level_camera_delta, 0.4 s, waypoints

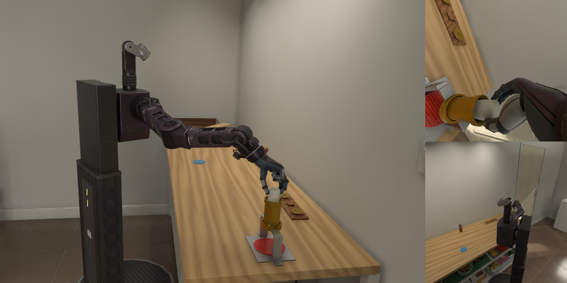R 211 423 1050, 12 88 -45, 96 1 27, 31, tips 12 16 104, 20 60 105, 5 60 106, -8 34 52, -18 33 47. Base. Camera 627, 1 25 97, 100 -4 0

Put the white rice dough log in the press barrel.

R500509500500500500485t500504499i500497499m500499500r500500500l500500500 B500500500
